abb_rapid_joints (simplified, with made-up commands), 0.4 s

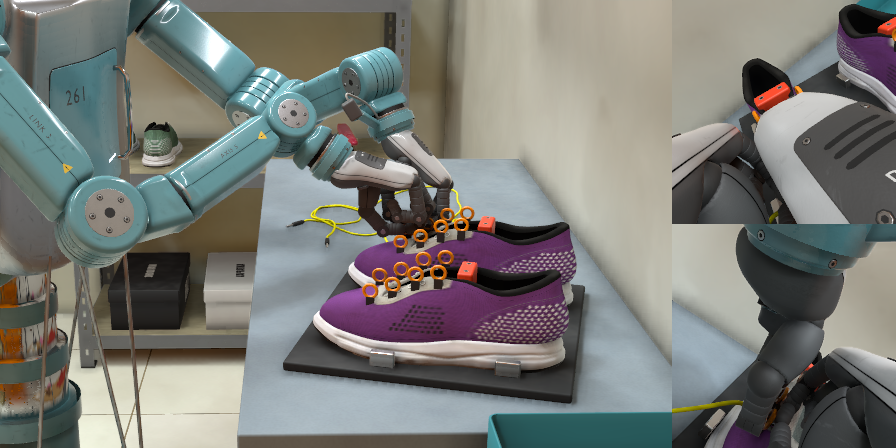R joints 46 5 -52 92 -7 -73 55, 586 15 82, 30 12 -95, 95 3 31, 0, tips 18 38 106, 20 51 108, 6 44 66. L joints 54 9 -41 83 27 -85 48, 583 40 77, -17 -26 -95, -98 -3 18, 0, tips 18 -35 107, 19 -53 108, 7 -45 63. Torso joints 285. Base. Camera 839 -1374 555, -23 92 -31, 97 25 1
T_ROB_R: MoveAbsJ [45.7,4.6,-51.5,92.4,-7.2,-73.0,55.0], v10, fine, tool0;
T_ROB_R: g_MoveTo 0.0;
T_ROB_R: Set_thumb [17.6,38.4,106.4];
T_ROB_R: Set_index [19.9,51.2,108.4];
T_ROB_R: Set_middle [6.5,43.6,66.0];
T_ROB_L: MoveAbsJ [54.4,8.7,-40.7,82.8,26.8,-84.7,48.4], v10, fine, tool0;
T_ROB_L: g_MoveTo 0.0;
T_ROB_L: Set_thumb [17.6,-35.0,106.6];
T_ROB_L: Set_index [19.3,-53.3,108.3];
T_ROB_L: Set_middle [6.9,-45.4,62.5];
Set_torso [285.1];
Set_base [0.0,0.0,0.0];

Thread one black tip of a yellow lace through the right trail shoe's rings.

T_ROB_R: MoveAbsJ [45.7,4.6,-51.5,92.5,-7.2,-73.0,55.0], v10, fine, tool0;
T_ROB_R: g_MoveTo 0.1;
T_ROB_R: Set_thumb [18.4,47.8,101.1];
T_ROB_R: Set_index [21.2,41.2,101.7];
T_ROB_R: Set_middle [6.5,44.6,63.0];
T_ROB_L: MoveAbsJ [54.5,8.7,-40.7,82.7,26.8,-84.7,48.4], v10, fine, tool0;
T_ROB_L: g_MoveTo 9.4;
T_ROB_L: Set_thumb [17.6,-27.8,106.5];
T_ROB_L: Set_index [18.3,-62.7,108.3];
T_ROB_L: Set_middle [6.9,-44.3,67.5];
